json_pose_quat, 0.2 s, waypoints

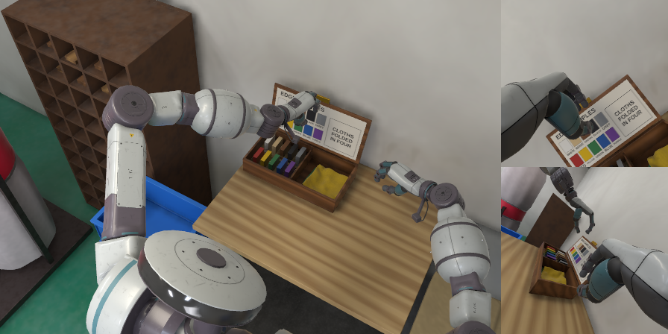R 883 -144 217, 25 47 -85, 32 79 53, 18, tips 22 39 153, 30 77 154, 6 77 154. L 950 184 315, 54 -3 -84, -83 15 -54, 36, tips 21 -30 153, 30 -86 155, 6 -86 154. Base. Camera -220 -305 1524, 54 34 -77, 52 -85 -1
{"right": {"position": [0.883, -0.144, 0.217], "rotation": [0.077, 0.192, 0.942, 0.264], "gripper": 0.018, "thumb": [0.022, 0.039, 0.153], "index": [0.030, 0.077, 0.154], "middle": [0.006, 0.077, 0.154]}, "left": {"position": [0.950, 0.184, 0.315], "rotation": [0.207, -0.622, 0.730, -0.194], "gripper": 0.036, "thumb": [0.021, -0.030, 0.153], "index": [0.030, -0.086, 0.155], "middle": [0.006, -0.086, 0.154]}, "base": [0.000, 0.000, 0.000]}

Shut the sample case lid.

{"right": {"position": [0.879, -0.160, 0.218], "rotation": [0.071, 0.207, 0.933, 0.287], "index": [0.030, 0.078, 0.155]}, "left": {"position": [0.965, 0.184, 0.325], "rotation": [0.212, -0.658, 0.693, -0.204], "thumb": [0.022, -0.030, 0.153], "middle": [0.006, -0.087, 0.154]}}
